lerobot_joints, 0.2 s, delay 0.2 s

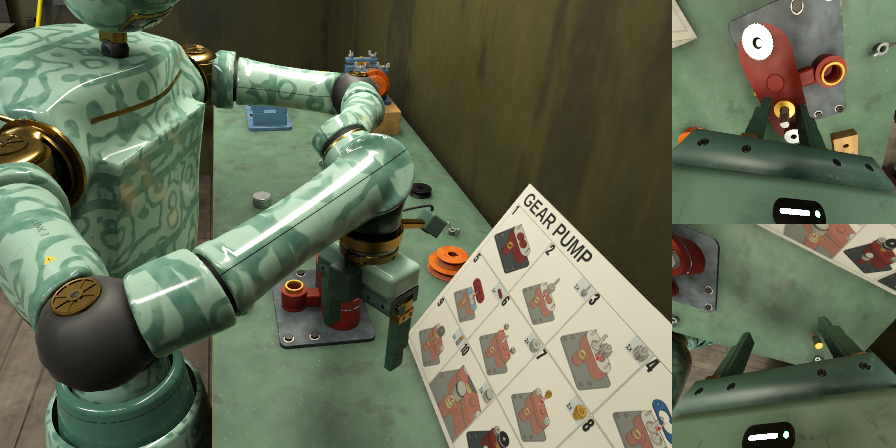R joints 98 44 -73 99 -138 132 129, 514 -227 152, 0 0 -100, 84 -55 0, 90. L joints 95 18 -85 107 125 -116 29, 428 28 76, -1 1 -100, -99 14 1, 36. Torso joints 272. Base. Camera 587 -750 607, -18 85 -50, 97 23 4
{"right_j1.pos": 97.5, "right_j2.pos": 43.9, "right_j3.pos": -73.4, "right_j4.pos": 98.7, "right_j5.pos": -138.1, "right_j6.pos": 132.1, "right_j7.pos": 129.4, "right_grip.pos": 82, "left_j1.pos": 95.0, "left_j2.pos": 18.4, "left_j3.pos": -85.4, "left_j4.pos": 106.5, "left_j5.pos": 125.0, "left_j6.pos": -116.0, "left_j7.pos": 28.6, "left_grip.pos": 33, "t1.pos": 272.1, "forward.pos": 0.0, "left.pos": 0.0, "turn_left.pos": 0.0}

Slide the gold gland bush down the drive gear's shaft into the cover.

{"right_j1.pos": 97.5, "right_j2.pos": 43.9, "right_j3.pos": -73.4, "right_j4.pos": 98.7, "right_j5.pos": -138.1, "right_j6.pos": 132.1, "right_j7.pos": 129.4, "right_grip.pos": 82, "left_j1.pos": 97.6, "left_j2.pos": 18.6, "left_j3.pos": -85.1, "left_j4.pos": 106.7, "left_j5.pos": 128.0, "left_j6.pos": -116.6, "left_j7.pos": 29.1, "left_grip.pos": 33, "t1.pos": 272.1, "forward.pos": 0.0, "left.pos": 0.0, "turn_left.pos": 0.0}
